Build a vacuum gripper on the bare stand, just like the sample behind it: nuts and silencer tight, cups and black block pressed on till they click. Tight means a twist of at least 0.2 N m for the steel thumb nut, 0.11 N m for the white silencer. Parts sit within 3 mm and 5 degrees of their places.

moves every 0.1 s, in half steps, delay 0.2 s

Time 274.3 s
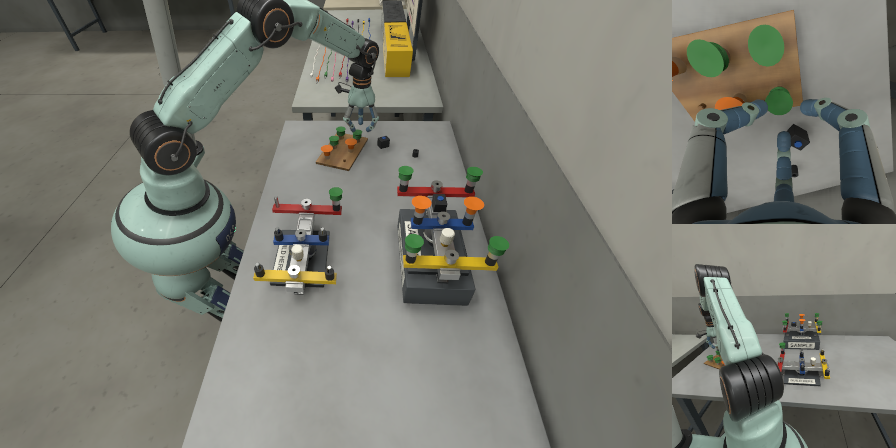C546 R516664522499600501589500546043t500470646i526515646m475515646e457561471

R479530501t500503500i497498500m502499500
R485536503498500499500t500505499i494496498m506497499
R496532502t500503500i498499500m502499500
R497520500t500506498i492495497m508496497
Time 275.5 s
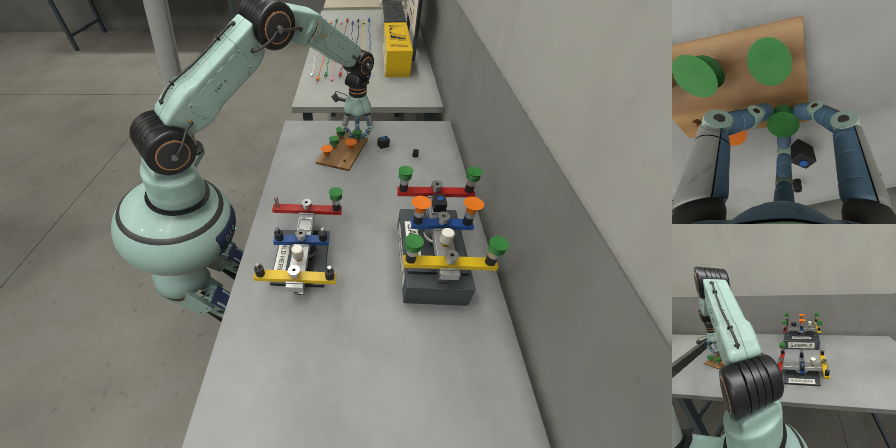C546 R513671522500600500589500546026t500478645i518510645m482510645e458563472

Rt500517492m520487488
hold
hold
hold
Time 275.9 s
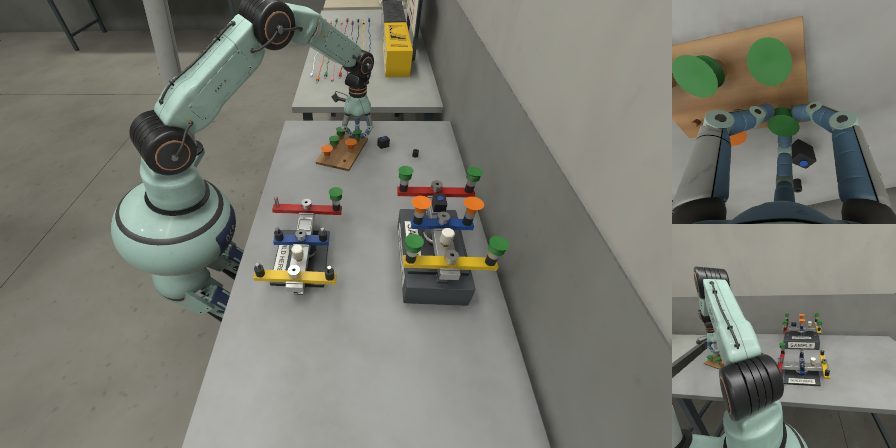C546 R513671522500600500589500546023t500479645i516509644m484511644e458563472

R500486500
R500468497
R497444482
R493426461500498500500
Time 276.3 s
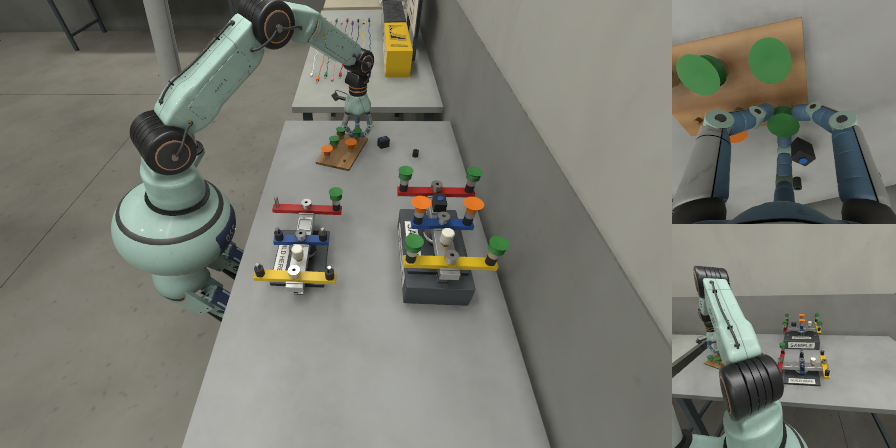C546 R513668522500600500589500546024t500479645i517509644m483510644e457561472

R491424430500494500500
R487432403500492500500
R485444386499492502500m520486487
R486454382497490500500
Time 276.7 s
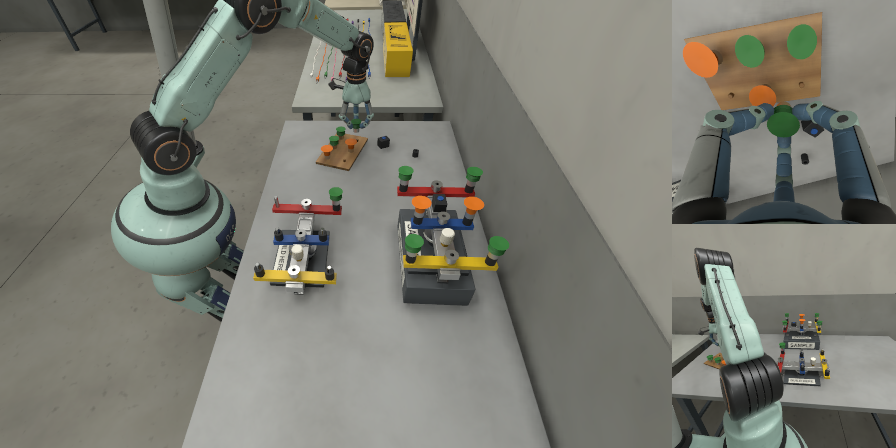C546 R511652508501600501587499550025t500478645i517510644m482511645e450547460

R486462379497490500500
R483466377499492502500
R484470375499492502500
R484476375497490500500
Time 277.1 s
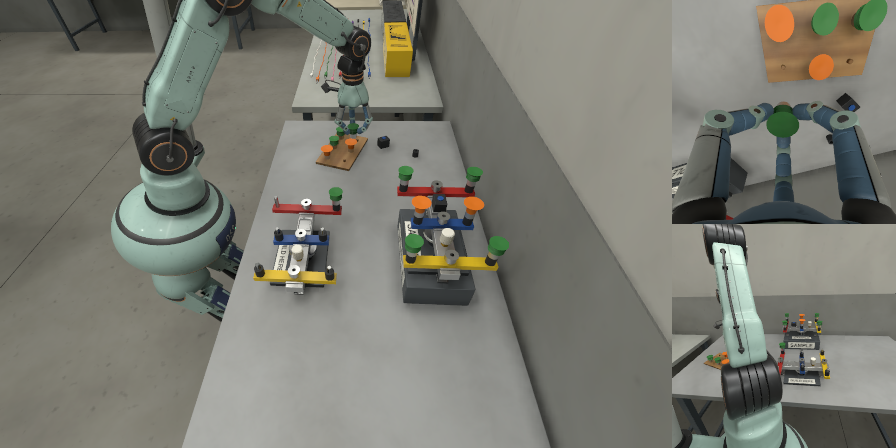C546 R508644485501600501584499555026t500478645i518510645m482510645e444538449

R484480375497490500500
R484480375499490502500
R484482372499490502500
R484486372497490500500
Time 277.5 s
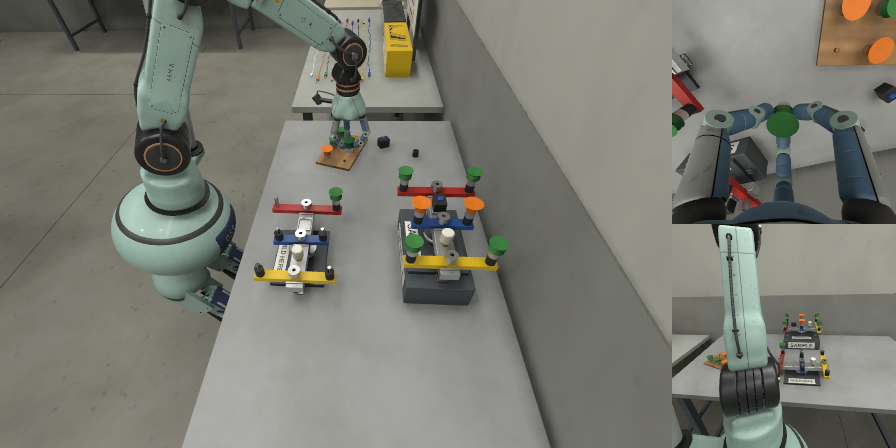C546 R503638454501600501579499562026t500478645i517510645m481510645e432529433

R484490375497490500500
R485490374497490500500
R485492371497490500500
R483494369497490500500i480487488m522488487
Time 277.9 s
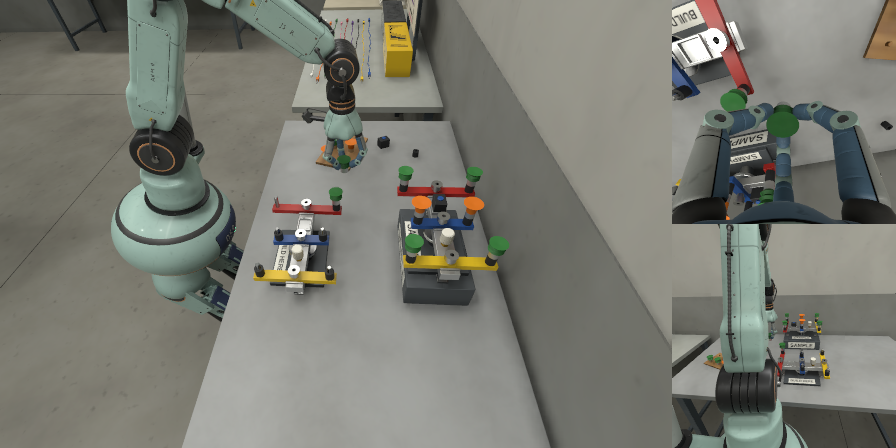C546 R499635427501600501574499568026t500478645i517510645m481510645e425526427

R483496369497490500500
R484498372497492500500
R485502371496492502500
R485506371496490502500
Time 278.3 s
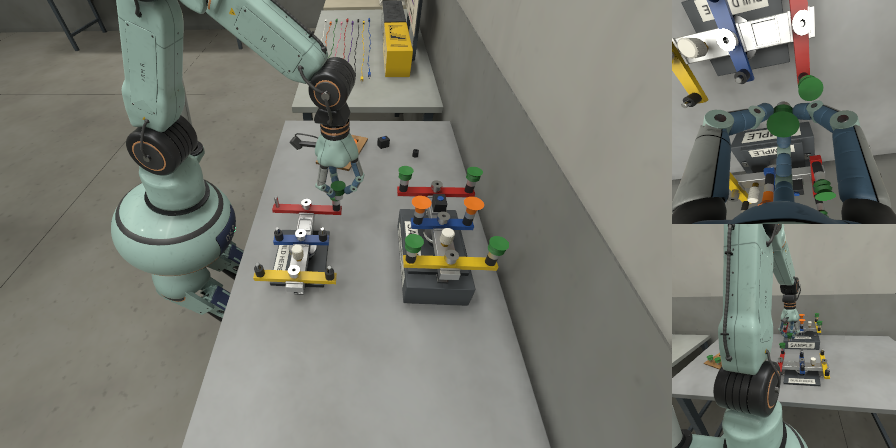C546 R495634399501600501569498573026t500478645i518510645m482510645e424526421

R484512375497490500500
R485516384497492500500
R488524402497492500500
R493530427497494500500
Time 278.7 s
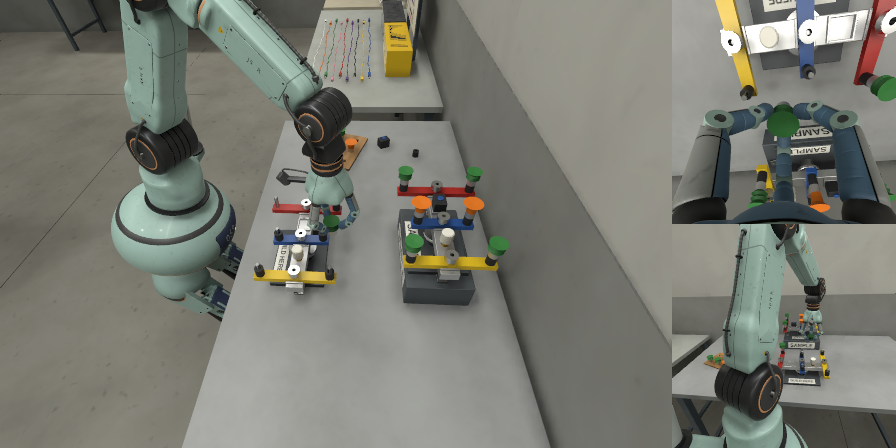C546 R492636375501600501564499577026t500478645i518510645m482510645e428527415

R496532458
R497528485
R500516497
hold
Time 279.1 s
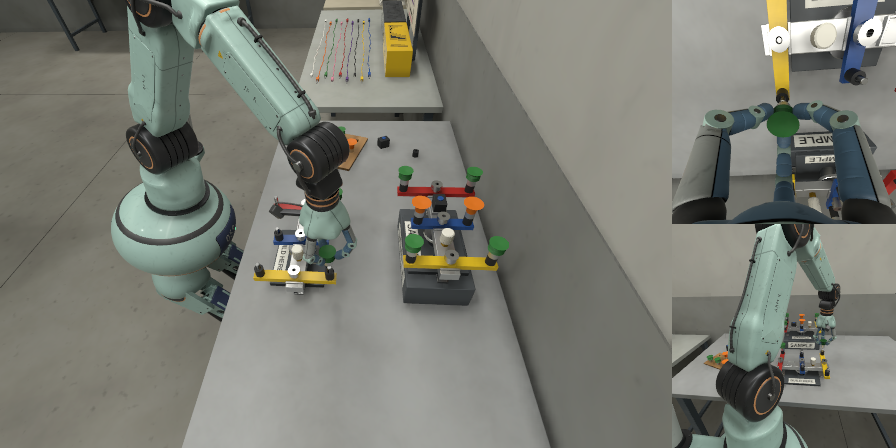C546 R490643362500600500561499579026t500478645i518510645m482510645e433532407

hold
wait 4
R500502500
R500504500
R502508501
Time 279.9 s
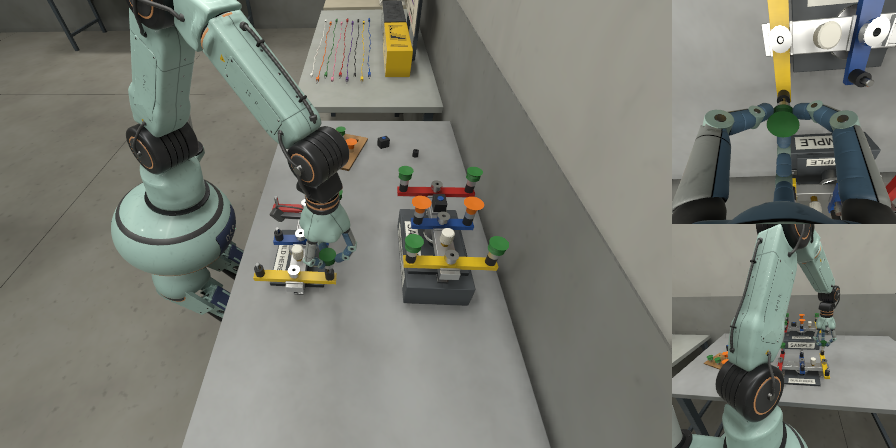C546 R490643362500600500561500579026t500478645i518510645m482510645e433532407

R502510501
R500510500i478488487m521487487
R500508500
R500508500
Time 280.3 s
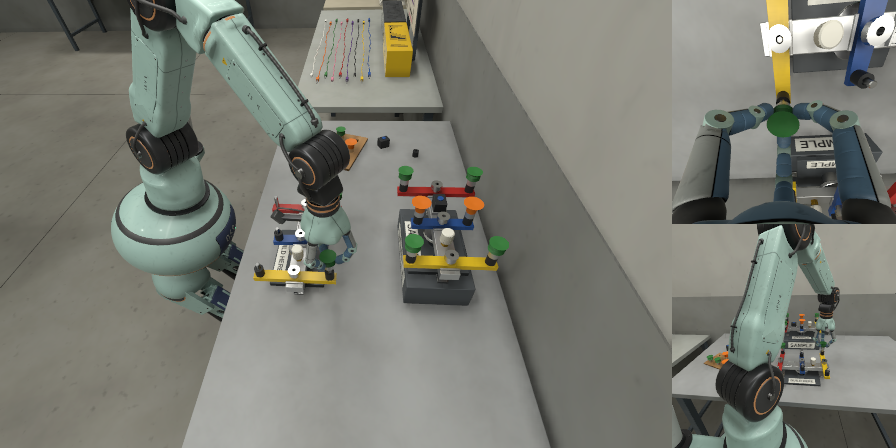C546 R490645362500600500561500579026t500478645i518510645m482510645e434532407

R500510500
R500510500
R500510500
R500508500
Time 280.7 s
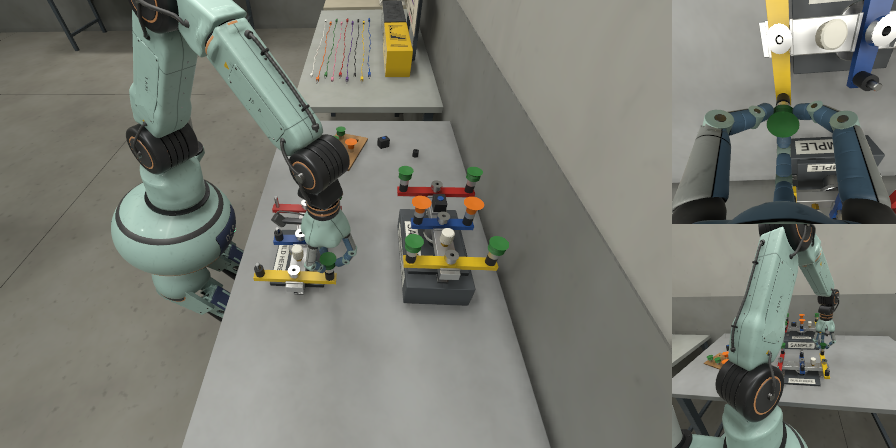C546 R490647362500600500561500579026t500478645i518510645m482510645e435533406

hold
R500502500
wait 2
Rt500522488i474484482m527484482
Rt500523488i473484481m528484481
R500504500
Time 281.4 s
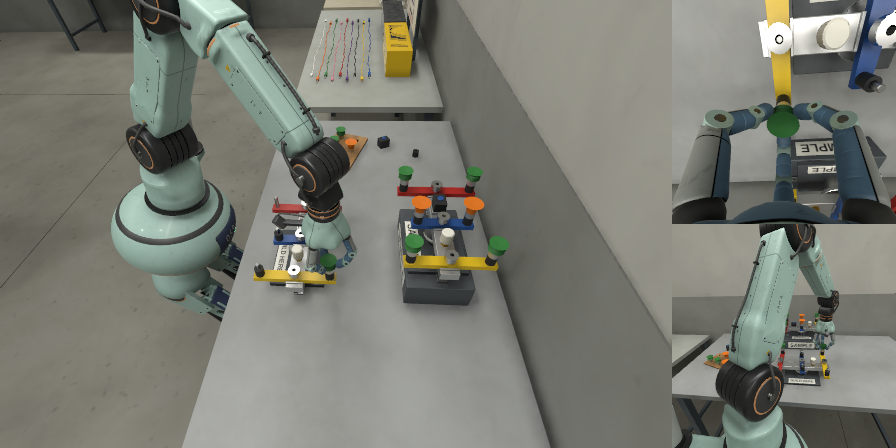C546 R490648362500600500561500579026t500478645i518510645m482510645e436533406

R500508500
R500512500
R500518500
R500522500
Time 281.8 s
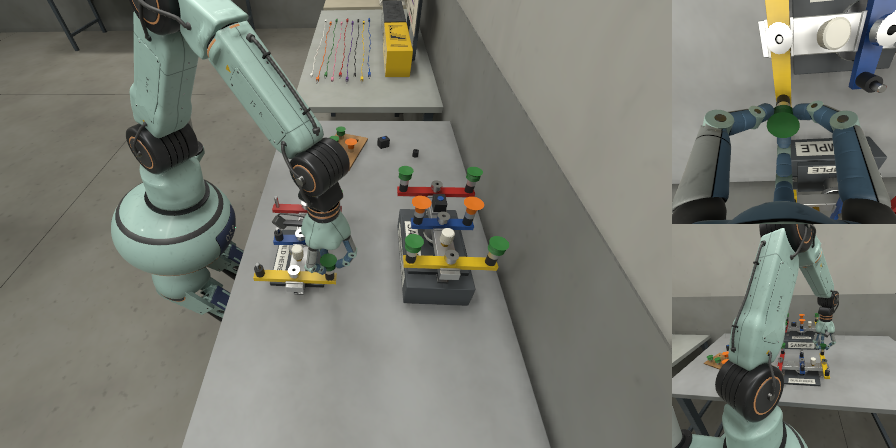C546 R490649362501600500561500579026t500478645i518510644m482510644e436533406

R500524500
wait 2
R500512500t500517492i478487487m522487487
R500504500t500506498i492495497m508495497
R500502500t500499500i501500500m499500500
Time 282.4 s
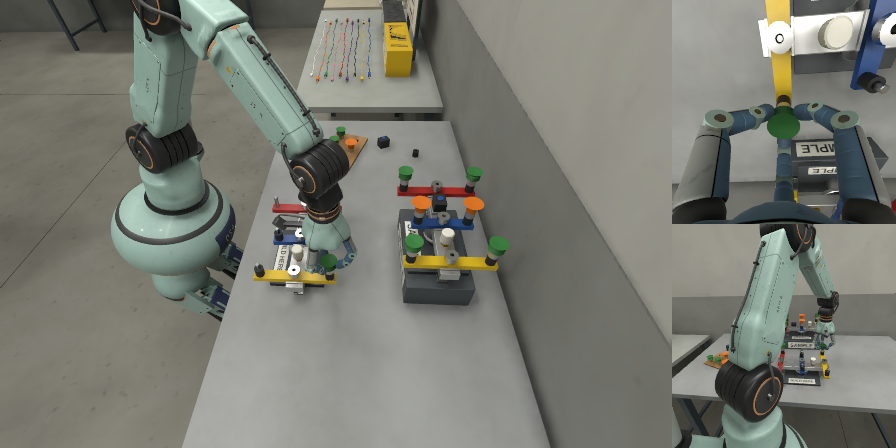C546 R491649362501600499561500579025t500479644i518510644m482511644e436534405

R500504500502500501500t500497500i502501500m498501500
R501504498t500497500i502501500m498501500
R501498498
R500478500
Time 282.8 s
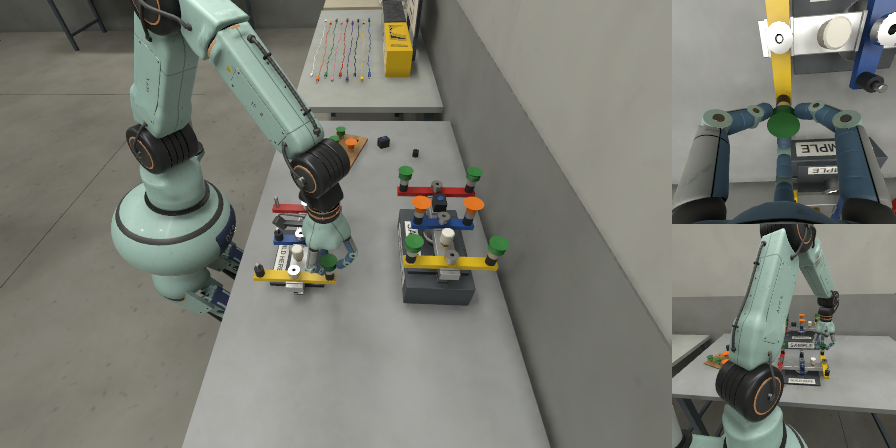C546 R491649362500600500562500579031t500476645i520511644m480512645e436534405

R499456502
R500428510502500501500
R501412527i501501500m499501500
R504438568500504500500t500498501i503502501m497502501
